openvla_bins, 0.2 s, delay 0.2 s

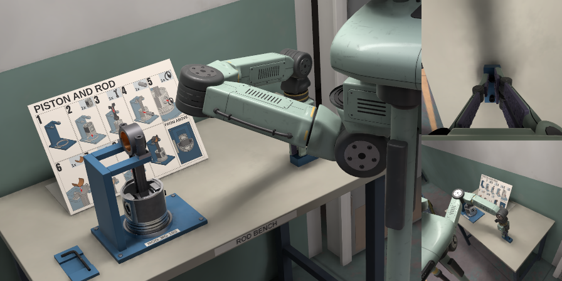R 239 21 1837, 12 88 47, -53 -34 77, 10. Base. Camera 1711, -11 -88 -47

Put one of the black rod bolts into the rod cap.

115 107 111 127 120 124 1 128 128 128
